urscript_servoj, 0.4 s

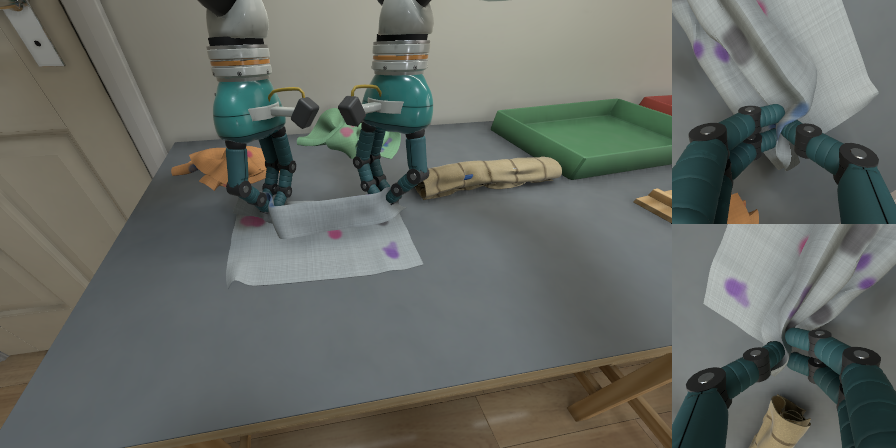R joints 74 36 -69 71 84 -88 13, 494 -127 44, -16 0 -99, 80 58 -13, 0, tips 0 -8 144, 12 9 146, -12 9 145. L joints 92 24 -97 61 -72 72 -164, 495 40 44, -17 -1 -99, -81 57 13, 0, tips 0 5 143, 12 -8 145, -12 -7 145. Torso joints 486. Base. Head -8 42. Camera 191 -11 269, 74 -10 -67, -14 -99 0
servoj([1.2977, 0.6210, -1.2121, 1.2444, 1.4641, -1.5313, 0.2332]) # right
rq_move(255) # right
set_thumb([0.000, -0.008, 0.144]) # right
set_index([0.012, 0.009, 0.146]) # right
set_middle([-0.012, 0.009, 0.145]) # right
servoj([1.6024, 0.4269, -1.6932, 1.0688, -1.2608, 1.2646, -2.8570]) # left
rq_move(255) # left
set_thumb([0.000, 0.005, 0.143]) # left
set_index([0.012, -0.008, 0.145]) # left
set_middle([-0.012, -0.007, 0.145]) # left
set_torso([0.486])
set_base([0.000, 0.000, 0.0000])
set_head([-0.1378, 0.7321])

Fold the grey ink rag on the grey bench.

servoj([1.2887, 0.5969, -1.2204, 1.1961, 1.4373, -1.5009, 0.2085]) # right
set_thumb([0.000, 0.008, 0.135]) # right
set_index([0.012, -0.005, 0.139]) # right
set_middle([-0.012, -0.003, 0.140]) # right
servoj([1.5883, 0.4350, -1.7060, 1.1057, -1.2900, 1.2218, -2.8279]) # left
set_thumb([0.000, -0.009, 0.135]) # left
set_index([0.012, 0.005, 0.139]) # left
set_middle([-0.012, 0.005, 0.140]) # left
